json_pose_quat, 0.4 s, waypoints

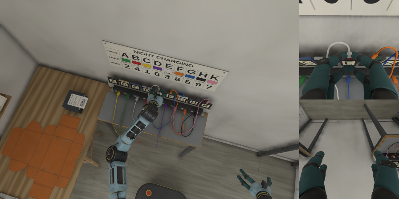R 391 -350 1056, 57 0 -82, 0 100 0, 112, tips 19 -66 131, 19 66 131, -19 66 131, -19 -66 131. L 716 227 1010, 79 0 -62, 0 -100 0, 5, tips 19 11 130, 19 -10 130, -19 -5 130, -19 5 130. Base. Camera 249 139 2227, 32 10 -94, 28 -96 0
{"right": {"position": [0.391, -0.350, 1.056], "rotation": [0.299, 0.001, 0.954, 0.000], "gripper": 0.112, "thumb": [0.019, -0.066, 0.131], "index": [0.019, 0.066, 0.131], "middle": [-0.019, 0.066, 0.131], "ring": [-0.019, -0.066, 0.131]}, "left": {"position": [0.716, 0.227, 1.010], "rotation": [0.000, -0.899, 0.002, -0.438], "gripper": 0.005, "thumb": [0.019, 0.011, 0.130], "index": [0.019, -0.010, 0.130], "middle": [-0.019, -0.005, 0.130], "ring": [-0.019, 0.005, 0.130]}, "base": [0.000, 0.000, 0.000]}

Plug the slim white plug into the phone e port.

{"left": {"position": [0.730, 0.228, 1.012], "rotation": [0.001, -0.897, 0.001, -0.442], "gripper": 0.000, "thumb": [0.019, -0.010, 0.119], "index": [0.019, 0.025, 0.106], "middle": [-0.019, 0.026, 0.106], "ring": [-0.019, -0.026, 0.106]}}
